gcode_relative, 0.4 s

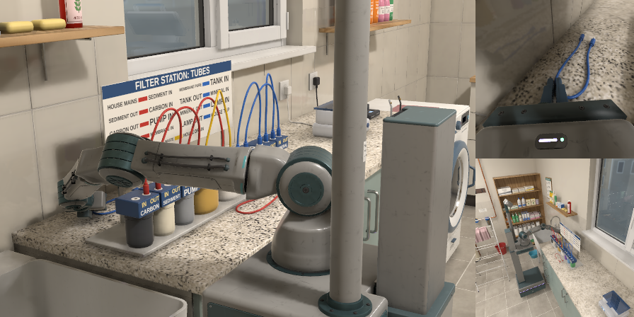R 821 -194 915, 45 -75 -49, -85 -52 2, 5. Base. Camera -432 1073 1523, 50 -83 -26, -86 -51 -2

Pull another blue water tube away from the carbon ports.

G91 G1 X-7.7 Y34.5 Z41.0 A0.9 B0.3 C-0.2 S0.0
